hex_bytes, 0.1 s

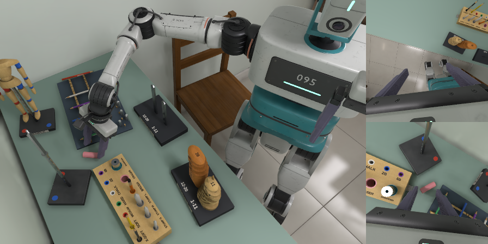R -313 831 514, -31 95 -11, -75 -17 64, 61. L 330 466 283, 0 100 0, -86 0 51, 128. Base. Camera 884, 0 80 60, 100 0 0

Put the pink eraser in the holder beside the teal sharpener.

7F67EF7F579C8438D98F2800800800800800800000800800800
